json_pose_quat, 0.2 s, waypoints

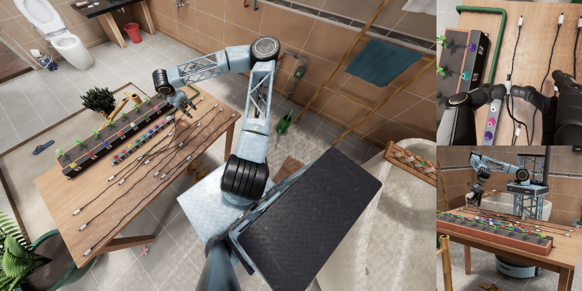R 705 -71 129, 30 -28 -91, -92 -34 -20, 5, tips 0 -17 158, 30 95 177, 0 11 161, -30 103 173. Base. Camera -8 163 830, 39 -30 -87, -61 -79 0
{"arm": {"position": [0.705, -0.071, 0.129], "rotation": [0.026, 0.793, -0.572, 0.207], "gripper": 0.005, "thumb": [0.000, -0.017, 0.158], "index": [0.030, 0.095, 0.177], "middle": [0.000, 0.011, 0.161], "ring": [-0.030, 0.103, 0.173]}, "base": [0.000, 0.000, 0.000]}

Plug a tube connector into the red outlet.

{"arm": {"position": [0.699, -0.006, 0.138], "rotation": [-0.081, 0.753, -0.625, 0.187], "gripper": 0.000, "thumb": [0.000, 0.005, 0.143], "index": [0.030, 0.094, 0.177], "middle": [0.000, -0.023, 0.134], "ring": [-0.030, 0.107, 0.170]}}
